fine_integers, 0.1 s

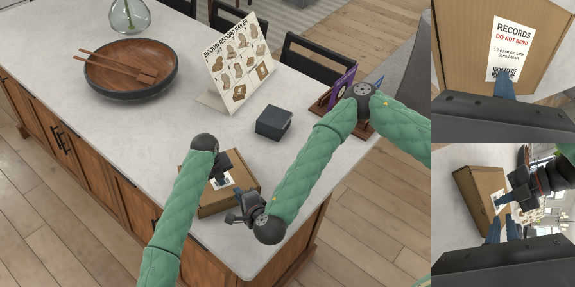R 680 150 1061, 89 -19 -41, 40 -8 91, 13. L 789 134 997, -5 -27 -96, -20 -94 28, 0. Base. Camera 141 614 2049, 56 -39 -73, -57 -82 0
68038,15010,106139,16250,13262,8541,1300,78931,13403,99652,28442,-3053,-332,0,0,0,0

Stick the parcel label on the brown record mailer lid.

68119,14926,106052,16268,13272,8522,1300,78899,13279,98247,28469,-3087,-453,0,-4,8,6
